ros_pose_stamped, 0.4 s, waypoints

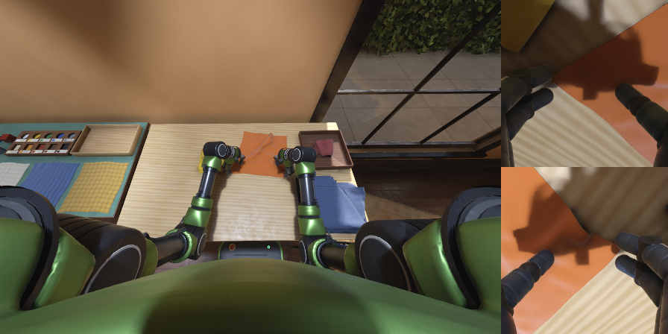R 505 -170 833, 0 0 -100, -79 -61 0, 56, tips 0 -37 146, 12 36 146, -12 36 147. L 519 85 832, 0 0 -100, 60 -80 1, 57, tips 0 37 145, 12 -36 147, -12 -36 147. Base. Head 0 62. Camera 97 0 1625, 47 0 -88, 0 -100 0
right_pose: {position: {x: 0.5049, y: -0.1697, z: 0.8333}, orientation: {x: 0.898, y: -0.440, z: 0.001, w: 0.000}}
right_gripper: {position: 0.0558}
right_thumb: {thumb_x: 0.0000, thumb_y: -0.0370, thumb_z: 0.1459}
right_index: {index_x: 0.0115, index_y: 0.0359, index_z: 0.1465}
right_middle: {middle_x: -0.0115, middle_y: 0.0360, middle_z: 0.1468}
left_pose: {position: {x: 0.5187, y: 0.0846, z: 0.8324}, orientation: {x: 0.949, y: 0.316, z: 0.001, w: 0.003}}
left_gripper: {position: 0.0565}
left_thumb: {thumb_x: 0.0000, thumb_y: 0.0373, thumb_z: 0.1452}
left_index: {index_x: 0.0115, index_y: -0.0363, index_z: 0.1467}
left_middle: {middle_x: -0.0115, middle_y: -0.0363, middle_z: 0.1467}
base: {forward: 0.0000, left: 0.0000, turn_left: 0.000}
head: {pan: -0.002, tilt: 1.082}

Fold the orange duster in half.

right_pose: {position: {x: 0.5032, y: -0.1691, z: 0.8302}, orientation: {x: 0.900, y: -0.436, z: 0.001, w: 0.000}}
right_gripper: {position: 0.0563}
right_thumb: {thumb_x: 0.0000, thumb_y: -0.0364, thumb_z: 0.1460}
right_index: {index_x: 0.0115, index_y: 0.0355, index_z: 0.1465}
right_middle: {middle_x: -0.0115, middle_y: 0.0355, middle_z: 0.1469}
left_pose: {position: {x: 0.5186, y: 0.0843, z: 0.8307}, orientation: {x: 0.947, y: 0.323, z: 0.001, w: -0.001}}
left_gripper: {position: 0.0569}
left_thumb: {thumb_x: 0.0000, thumb_y: 0.0376, thumb_z: 0.1452}
left_index: {index_x: 0.0115, index_y: -0.0367, index_z: 0.1468}
left_middle: {middle_x: -0.0115, middle_y: -0.0359, middle_z: 0.1466}
